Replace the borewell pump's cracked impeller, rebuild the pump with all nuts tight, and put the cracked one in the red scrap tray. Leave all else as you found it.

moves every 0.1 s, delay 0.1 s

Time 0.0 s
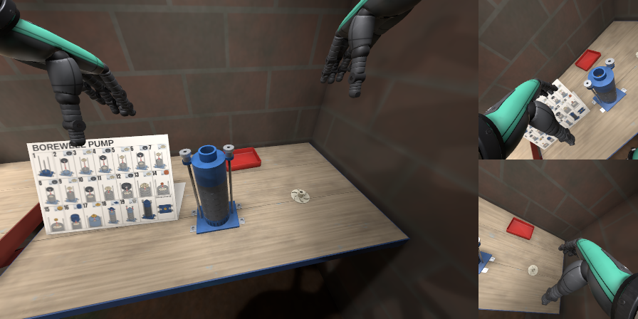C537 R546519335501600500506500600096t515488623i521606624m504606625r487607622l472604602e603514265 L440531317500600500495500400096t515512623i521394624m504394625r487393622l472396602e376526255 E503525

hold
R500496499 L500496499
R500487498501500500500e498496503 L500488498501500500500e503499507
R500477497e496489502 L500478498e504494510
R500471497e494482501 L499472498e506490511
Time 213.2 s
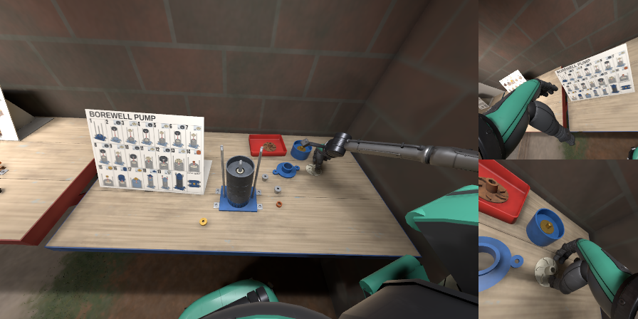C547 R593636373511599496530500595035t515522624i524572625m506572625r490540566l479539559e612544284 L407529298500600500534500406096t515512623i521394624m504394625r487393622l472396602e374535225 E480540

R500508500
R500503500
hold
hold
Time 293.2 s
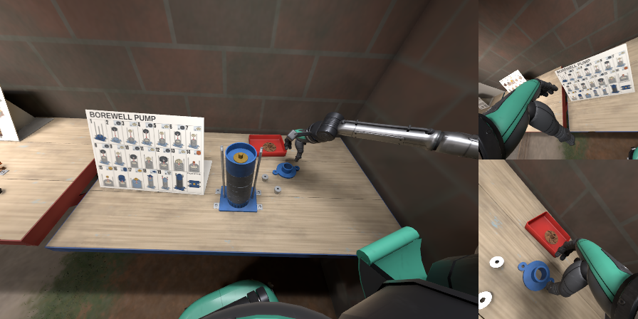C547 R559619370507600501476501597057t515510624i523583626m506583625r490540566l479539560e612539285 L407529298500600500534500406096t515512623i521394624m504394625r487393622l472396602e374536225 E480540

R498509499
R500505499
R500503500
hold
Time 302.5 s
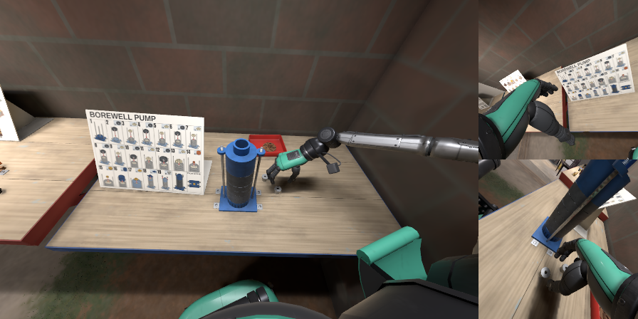C547 R544626342500600500400500501049t515515625i524579625m506579625r490540566l479539559e612540286 L407529298500600500534500406096t515512623i521394624m504394625r487393622l472396602e374536225 E480540

hold
hold
R500510499t500503500i500497500m500497500
R500521498t500505500i500495500m500495500
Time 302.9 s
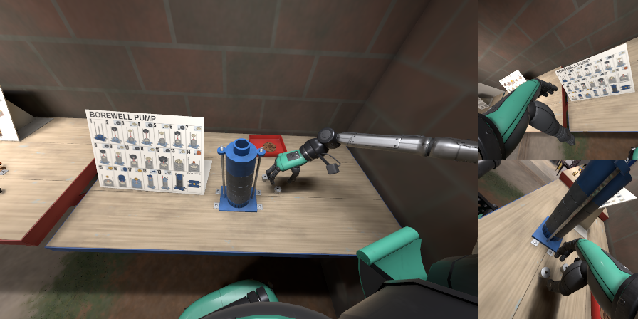C547 R544626342500600500400500501049t515515625i524579625m506579625r490540566l479539559e612540285 L407529298500600500534500406096t515512623i521394624m504394625r487393622l472396602e374536225 E480540

R500530498t500501500i500499500m500499500
R500530500t500508498i499496499m500497499r500500499
R500522500t500502500i500498500m500498500r499500500
R500510500t500508499i500495500m500496500r500500499
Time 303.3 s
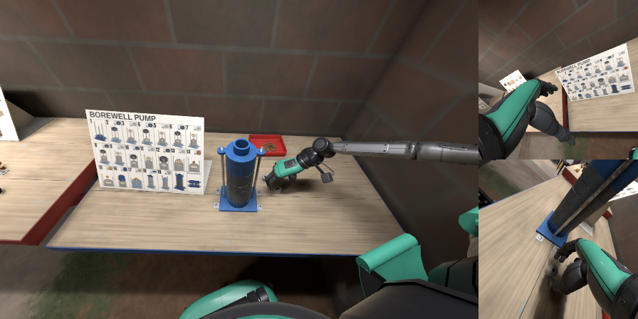C547 R544637342500600500400500501041t515519624i524575625m506576625r490540566l479539559e609542289 L407529298500600500534500406096t515512623i521394624m504394625r487393622l472396602e374536225 E480540

R500503500t500498501i500500501m500500501r500500501
Ri500501500
Rm500501500
hold
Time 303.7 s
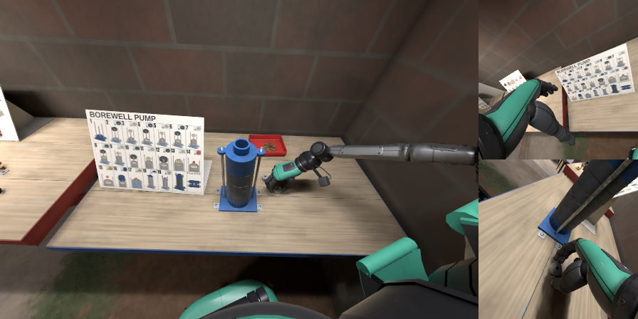C547 R544640342500600500400500501038t515520625i524573625m506574625r490540566l479539559e608543291 L407529298500600500534500406096t515512623i521394624m504394625r487393622l472396602e374536225 E480540

Rt500504500i500497500m500497500
Rt500510500i500491500m500491500
Rt500512500i500488500m500488500
Rt500504499i500498499m500498499r500500499
R500499500500501500500t501512496i499496498m500496497r500500498l500501499
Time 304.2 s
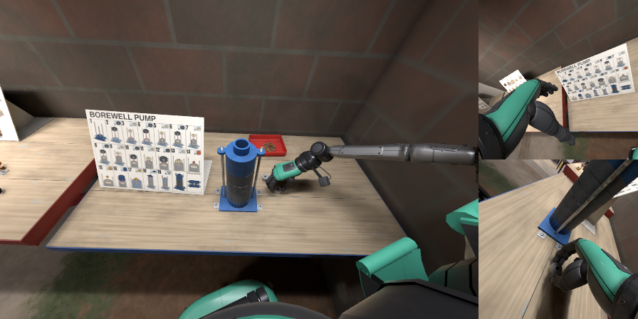C547 R544640342500600500400500501023t515528625i524565626m507566626r490540566l479539559e608543291 L407529298500600500534500406096t515512623i521394624m504394625r487393622l472396602e374536225 E480540

Rt502522492i499492497m499491496r500500497l501501498
R500499500500499500500t502526490i498488496m499487495r500500497l501501497
R500500500500499500500t502524491i498487496r500500497
R500500500500501500500m500487495r500500497l500500498
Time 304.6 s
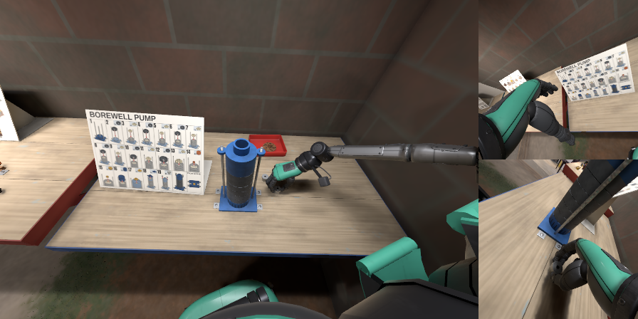C547 R544640342500600500400500501019t516532623i524565625m506566625r490540564l479540557e608543290 L407529298500600500534500406096t515512623i521394624m504394625r487393622l472396602e374536225 E480540

Rr500500497l500500498
R500497499500500500500r500500497l500500498
R500487499t502524491r500501497l500501498
R500474500500497500500
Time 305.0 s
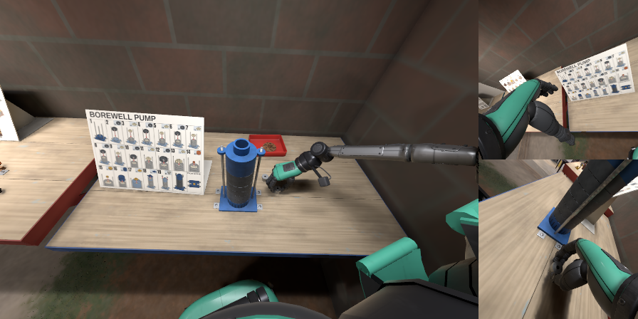C547 R544640342500600500400500502019t516531624i523565625m506566624r490540560l479540554e608543290 L407529298500600500534500406096t515512623i521394624m504394625r487393622l472396602e374536225 E480540

R500458500500485500500r500501498l500501498
R500445500500471500500
R499437500500462500500
R499434500500459500500r500501499l500501499
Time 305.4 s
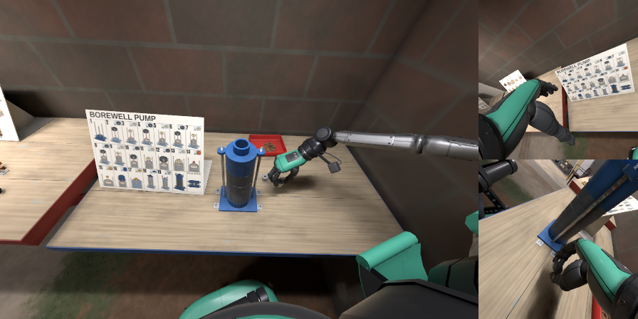C547 R543624342500600501402500482019t515531624i523565625m506566624r490541557l478541552e610540288 L407529298500600500534500406096t515512623i521394624m504394625r487393622l472396602e374536225 E480540

R497432500499458500500
R496431500499458500500e480481523
R494432499500458499500r499501499e475477526
R491432499500458499500e472476525
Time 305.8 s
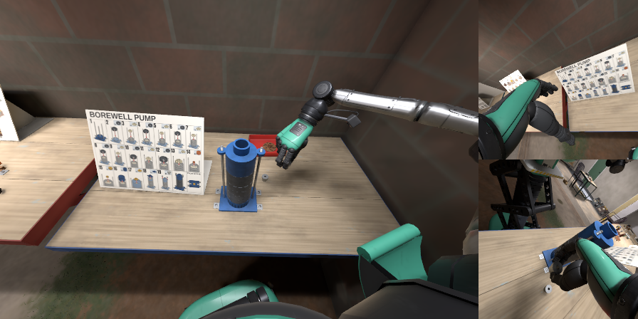C547 R542596342499600501428500430019t515531624i523565625m506566624r490542557l478542551e605535295 L407529298500600500534500406096t515512623i521394624m504394625r487393622l472396602e374536225 E480540

R486434498499457499500e467477526
R479437498499457499500e462475525
R465452495499458499500e454469524
R450469492499458500500e442457521
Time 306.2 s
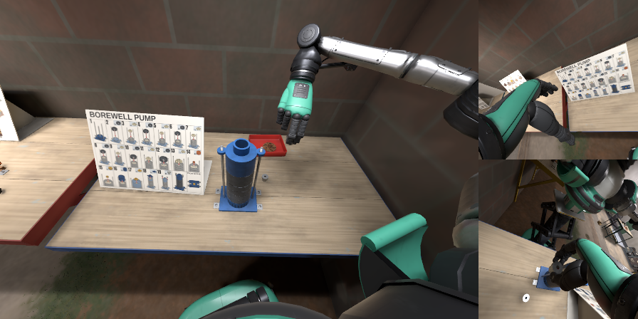C547 R537569341500600501480501402019t515531624i523565625m506566624r490543556l478542551e592525305 L407529298500600500534500406096t515512623i521394624m504394625r487393622l472396602e374535225 E480540

R439486491499458500500e433456516
R434496490500459499500e428467512
R433503489500460500500e426476506
R436506490500461500500e428482499
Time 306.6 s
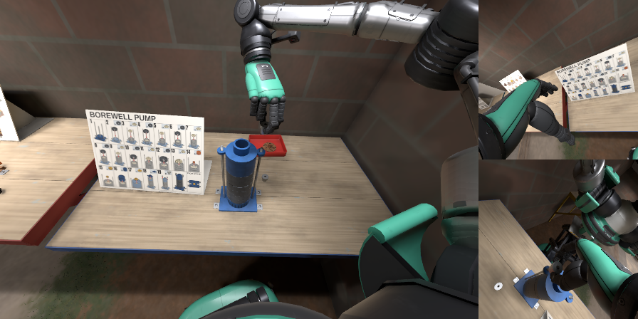C547 R510561337500600500546500411019t515531624i523565625m506566624r490543556l478542551e559507312 L407529298500600500534500406096t515512623i521394624m504394625r487393622l472396602e374536225 E480540

R447509492500466501500e441492497
R460511493500473501500e458500497
R479510496501484501500
R493507499
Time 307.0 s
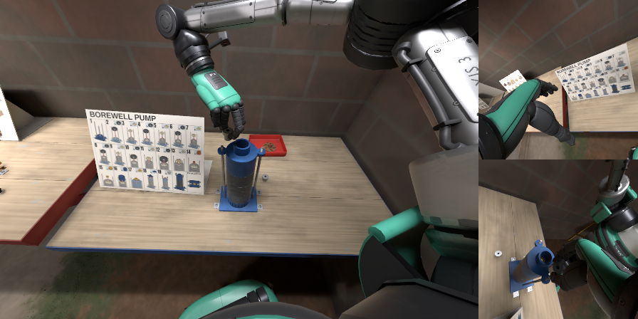C547 R491565334500600499578499438019t515531624i523565625m506566624r490543556l478542551e541505312 L407529298500600500534500406096t515512623i521394624m504394625r487393622l472396602e374535225 E480540

R500503501
R501501500
hold
hold
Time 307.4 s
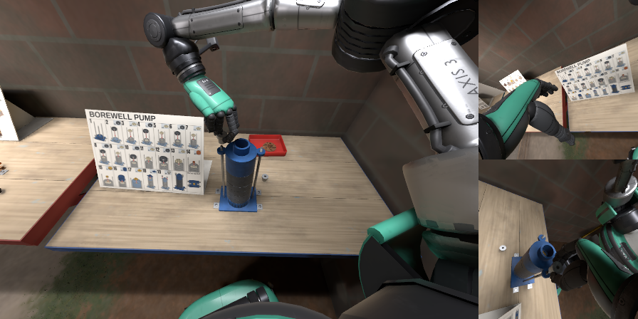C547 R488567334500600500581500442019t515531624i523565625m506566624r490543556l478542551e539506312 L407529298500600500534500406096t515512623i521394624m504394625r487393622l472396602e374535225 E480540

hold
hold
R500502501498500500500
R499505502496500500500
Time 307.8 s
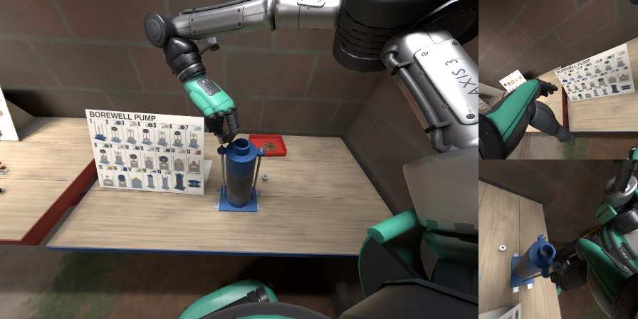C547 R488567334500600499581500442019t515531624i523565625m506566624r490543556l478542551e539506312 L407529298500600500534500406096t515512623i521394624m504394625r487393622l472396602e374536225 E480540

R498506501
R499506500e497501500
R500506500
R500504500
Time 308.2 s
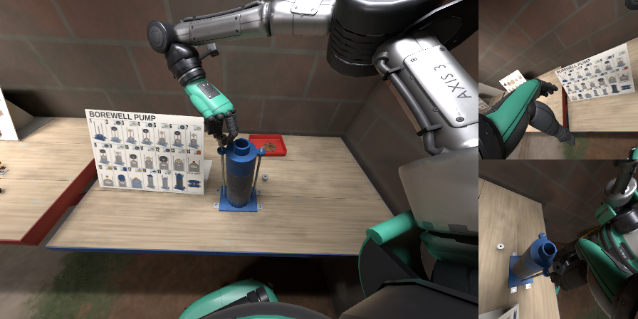C547 R488569334500600497581498442019t515531624i523565625m506566624r490543556l478542551e538508312 L407529298500600500534499406096t515512623i521394624m504394625r487393622l472396602e374535225 E480540

R500502500
hold
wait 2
R501501499
R501503499
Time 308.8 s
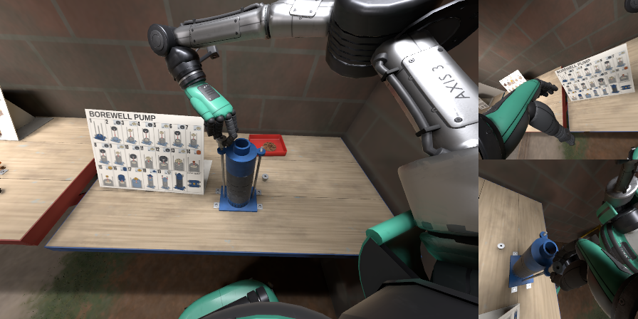C547 R488570334500600497581498442019t515531624i523565625m506566624r490543556l478542551e538508312 L407529298500600500534500406096t515512623i521394624m504394625r487393622l472396602e374535225 E480540

R500504500
R500504500
hold
hold
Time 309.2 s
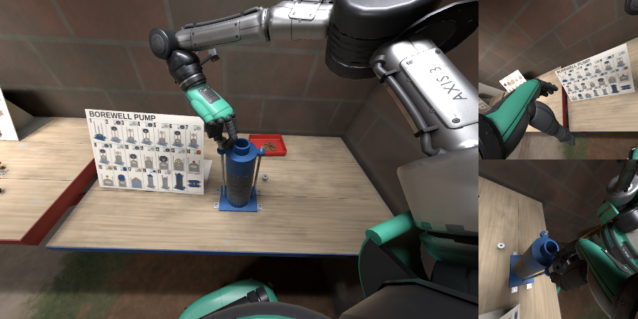C547 R488572334500600497581498442019t515531624i523565625m506566624r490543556l478542551e538509313 L407529298500600500534500406096t515512623i521394624m504394625r487393622l472396602e374535225 E480540

hold
R500499500500512500500
R501499500500525500500e506503503
R502500501500541500500t501524491
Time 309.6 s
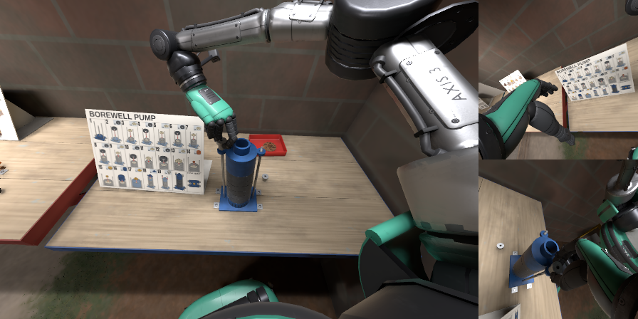C547 R488572334500600497578498437019t515531624i523565625m506566624r490543556l478542551e538509313 L407529298500600500534500406096t515512623i521394624m504394625r487393622l472396602e374535225 E480540

R502500500500553500500
R502500500500559500500e541514508
R502499499500560500500e552517506
R502499499500560500500e561521501
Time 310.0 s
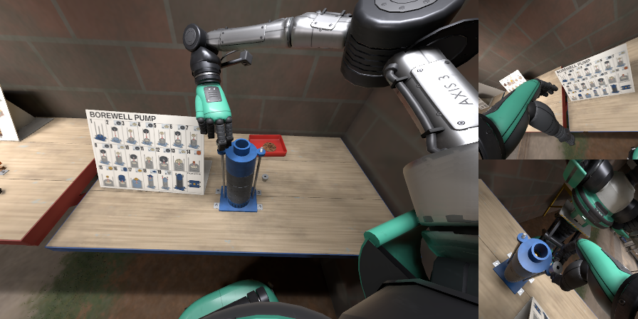C547 R488572334498600498520499402019t514531624i524565625m506566625r490543556l478542551e549513315 L407529298500600500534500406096t515512623i521394624m504394625r487393622l472396602e374536225 E480540

R501497499500560501500e564522495
R501498498500561501500
R500498498500561501500e558499478
R500498498500561500500
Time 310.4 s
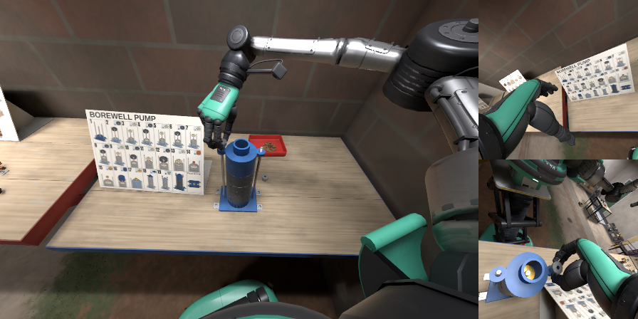C547 R489573334498600500438499421019t513531624i524565624m506566625r490543556l478542551e573520313 L407529298500600500534499406096t515512623i521394624m504394625r487393622l472396602e374536225 E480540

R500498498501560500500e540485473
R499499498501553501500t505524491m499486494
R499499498501546501500
R499499498500542500500e506474483
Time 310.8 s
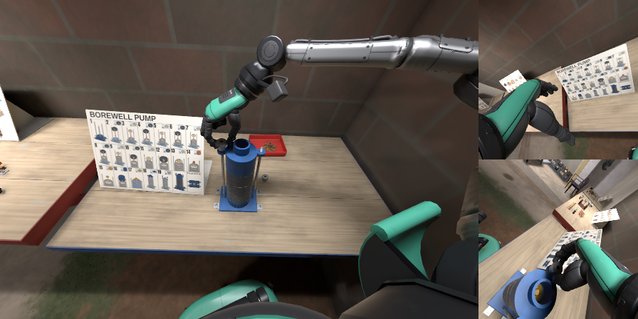C547 R489573334499600502400499501019t514531624i524564624m506566625r490543556l478542551e591513302 L407529298500600500534500406096t515512623i521394624m504394625r487393622l472396602e374536225 E480540

R499499498500540500500
R500500498501538499500e496482493
R500500498501538499500e495497503
R500500499501543499500e488507513
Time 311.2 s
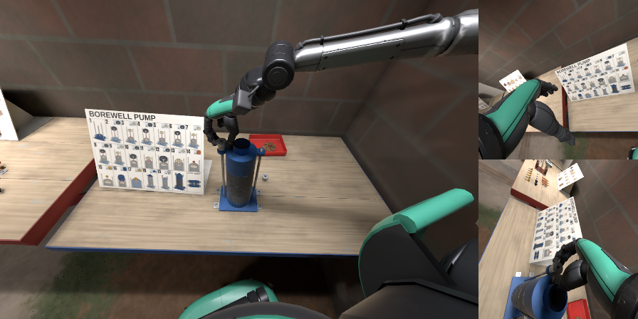C547 R489572333500600502413499549019t514531624i523564624m505566625r490543556l478542551e591506298 L407529298500600500534499406096t515512623i521394624m504394625r487393622l472396602e374535225 E480540

R500500499501549499500e477507519
R500500500501554498500
R499500500501557498500
R500500500501560498500e437477512
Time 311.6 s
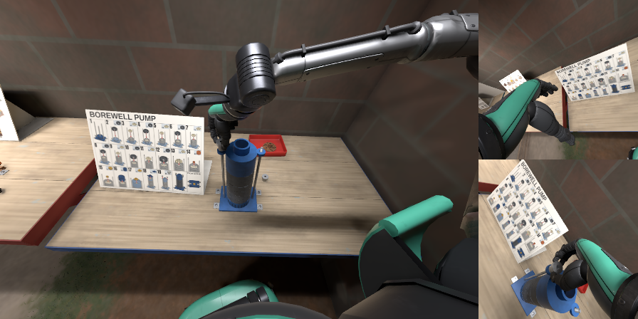C547 R488572333501600501463499593019t515531624i524565625m505566624r490543556l478542551e582507304 L407529298500600500534499406096t515512623i521394624m504394625r487393622l472396602e374536225 E480540

R500500501501561498500
R500500501500560498500e438485503
R500499502500560498500t501524491i498487496m500489495
R501499502500560498500e451499500
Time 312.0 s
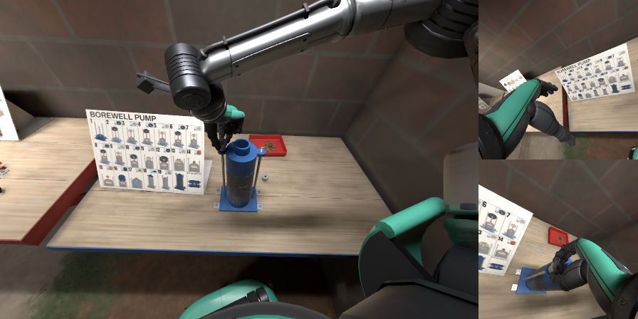C547 R488573333503600499555499583019t516531624i524565625m505565624r490543556l478542551e552499309 L407529298500600500534500406096t515512623i521394624m504394625r487393622l472396602e374536225 E480540

R501498502500560499500e458501498
R501497502501558499500
R501496502501554499500e478508501
R502496501500545499500e483502498
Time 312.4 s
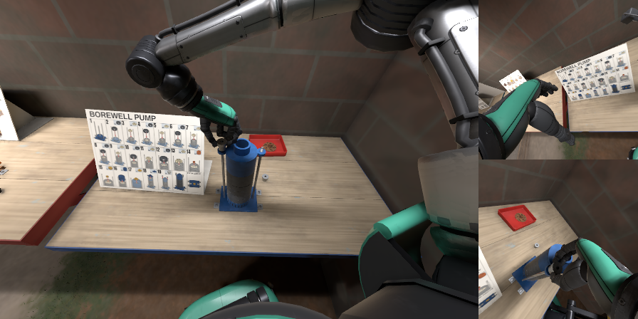C547 R488572334502600498597498523019t515531624i524564625m505565624r490543556l478542551e540500308 L407529298500600500534499406096t515512623i521394624m504394625r487393622l472396602e374535225 E480540

R501497501500526500500e490496495
hold
R501496500
hold
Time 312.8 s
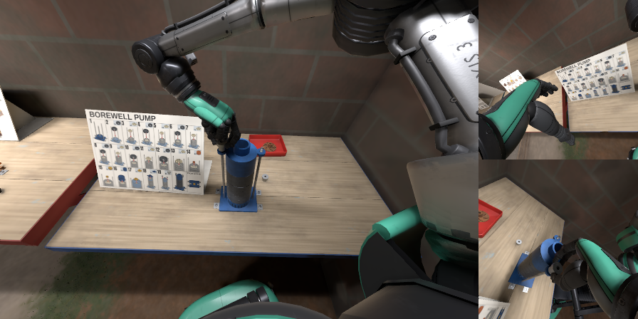C547 R488572334502600497598498482019t514531624i524564625m505565624r490543556l478542551e534500307 L407529298500600500534499406096t515512623i521394624m504394625r487393622l472396602e374536225 E480540

Rt503517495i499492498m500492497
R502496499500499500500t501504499i500498499m500498499
R502496498500495500500t500499500i500501500m500501500
R502496498500485500500t500499500i500502500m500502500
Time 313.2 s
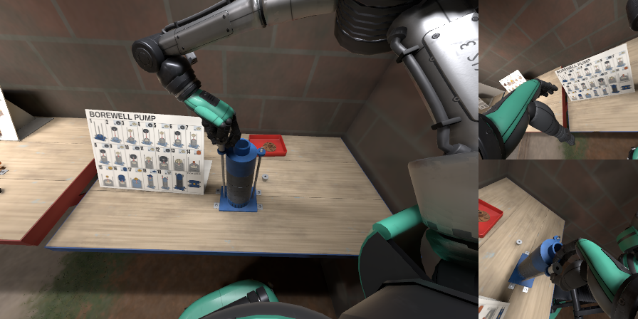C547 R488572334502600497599498485022t514528624i524564625m505566625r490543556l478542551e535500307 L407529298500600500534500406096t515512623i521394624m504394625r487393622l472396602e374535225 E480540

R501498499500472501500t500500499i500503500m500503500
R501500499500458501500t500499499i500503500m500503500e514487494
R501500499500448501500t499500499i500501500m500501500
R501500498500443501500m500499500e530485493
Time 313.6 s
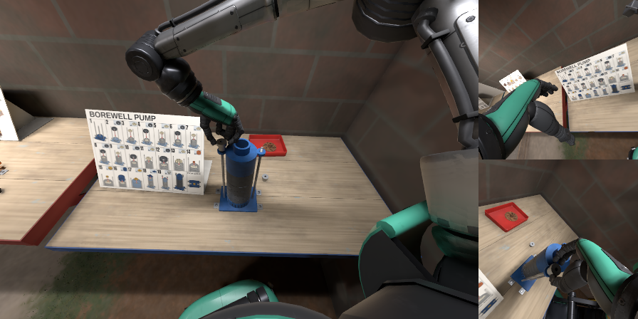C547 R488571334502600498592499538027t514525624i524567625m505569625r490543556l478542551e541495305 L407529298500600500534499406096t515512623i521394624m504394625r487393622l472396602e374536225 E480540

R501500498500442501500
R501501499500442501500
R500501499500443501500t499501500e550500496
R500501499500443501500
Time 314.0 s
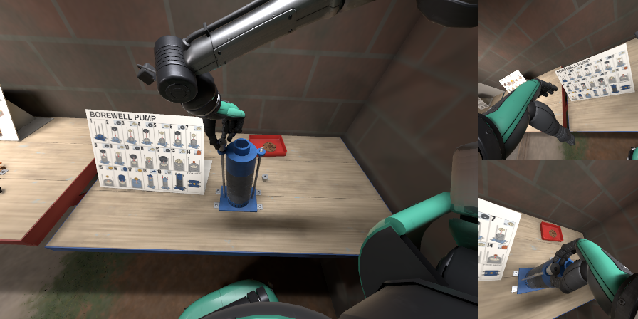C547 R488571334503600500534499594026t514526624i524567625m505568625r490543556l478542551e558493304 L407529298500600500534500406096t515512623i521394624m504394625r487393622l472396602e374536225 E480540

R500500498500442502500t499501500e559514494
R499500498499442502500t500501500
R499500498499443502500t501500500r500500501e557537497
R500500499499447502500t501498500r500499502l500499502
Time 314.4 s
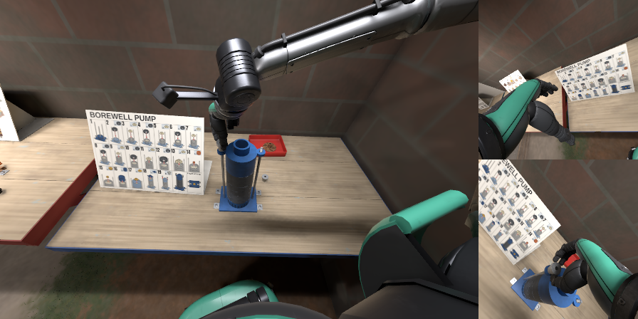C547 R488571333502600501454500589026t513527624i524567625m505568625r490543556l478542551e582502302 L407529298500600500534500406096t515512623i521394624m504394625r487393622l472396602e374536225 E480540

R501500500499450502500i500501500l501498502
R500499501500453502500r500500502l501499502
R499500500500455502500r500500502e513530504
R499500500499455501500m501500500l500500501e505537511
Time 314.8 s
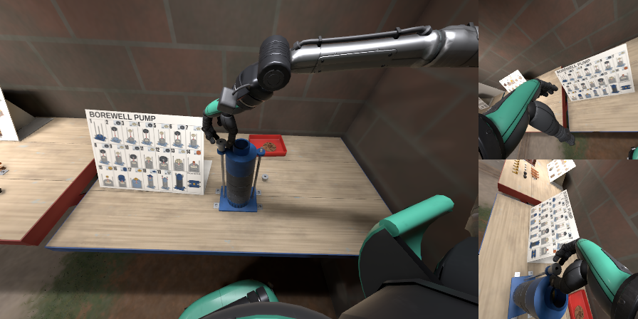C547 R488571333501600503408500540028t514525624i524568625m505568625r490542559l478541553e592515302 L407529298500600500534500406096t515512623i521394624m504394625r487393622l472396602e374536225 E480540

R500500501499453501500m501501500r500500502l500500502e495542517
R501500502498450501500t501500501i500501501r500500503
R501500501498447501500
R500499501498444501500r500500502l500500502
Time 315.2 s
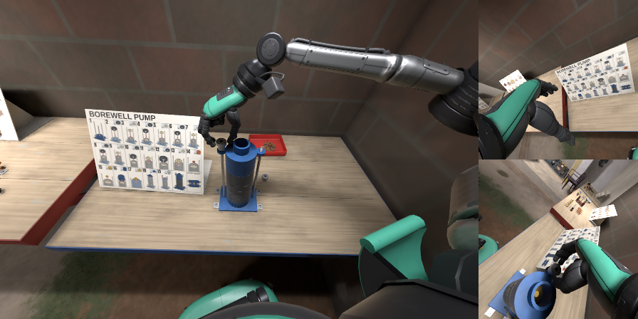C547 R489571334500600502404500471029t514524624i524569626m506569625r490542562l478541555e587527308 L407529298500600500534500406096t515512623i521394624m504394625r487393622l472396602e374535225 E480540

R499500500499443500500r500500502
R499500500499442500500r500500502e449505521
R499500500499442499500r500500502l500500502e445498517
R499500500499442499500e445494512
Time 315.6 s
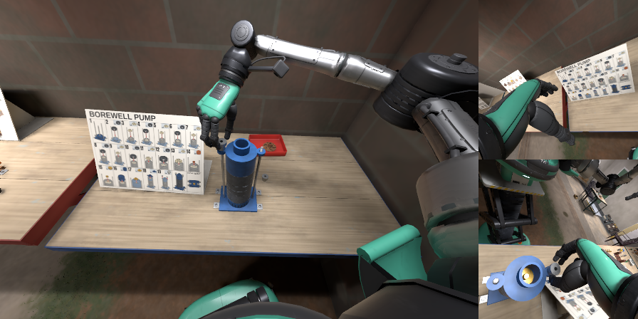C547 R488571334499600501457500410029t515525625i524569626m506569625r490542564l478541557e568529317 L407529298500600500534500406096t515512623i521394624m504394625r487393622l472396602e374535225 E480540

R500501499499442499500r500499501l501500501
R500502499500442499500m500501501r500499501l501499501e454493503
R499502499500443499500e456473497
R499501500500445499500e462458490 Le500500500
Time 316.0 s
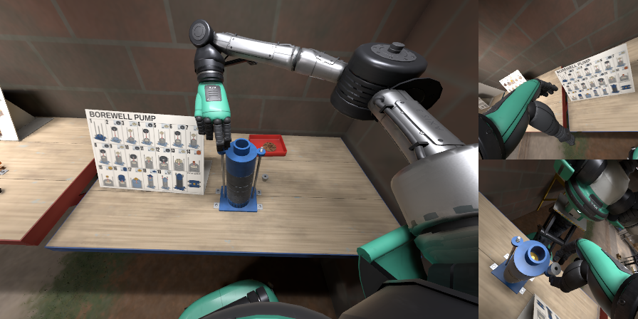C547 R488572333498600500537500407029t515525625i524569626m506570626r490541566l478540559e549524318 L407529298500600500534499406096t515512623i521394624m504394625r487393622l472396602e374536225 E480540

R501500500500464498500e476467490
R501500499500485498500
hold
hold
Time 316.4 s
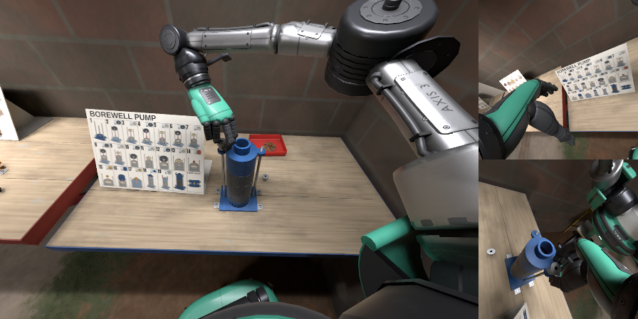C547 R488572334500600499565500424030t515525625i524569626m506570626r490541566l478540559e543516316 L407529298500600500534500406096t515512623i521394624m504394625r487393622l472396602e374535225 E480540

R501500501500501500500t500503500i500497500m500497500
R500500500501502500500t500506500i500494500m500494500
R500500499501503500500i500494500m500494500
R500499499500504500500t500501500i500494500m500494500
